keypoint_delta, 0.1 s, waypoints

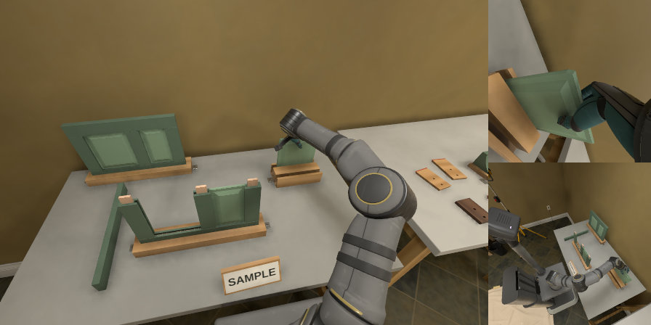R 202 514 664, 49 87 9, -18 0 98, 9, tips 13 27 105, 17 49 106, 4 49 105. Base. Camera 662, 0 67 74, 100 0 0

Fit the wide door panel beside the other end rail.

R500457500498499509501499491t501514496i500488496m500497499 B500499500
